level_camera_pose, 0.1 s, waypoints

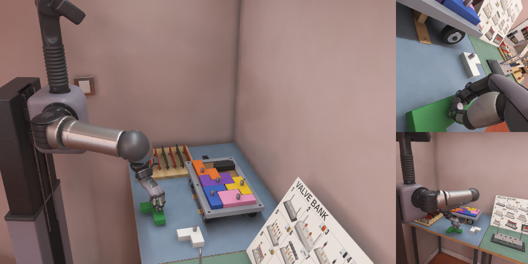R -141 845 1168, 0 100 0, 68 0 -74, 6, tips 13 30 105, 20 48 106, 5 50 105, -8 34 52. Base. Camera 873, 0 42 91, 100 -1 0
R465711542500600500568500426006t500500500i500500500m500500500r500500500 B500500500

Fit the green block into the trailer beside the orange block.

R467700545500600500568500427000t501513495i499493498m500493497r500500498
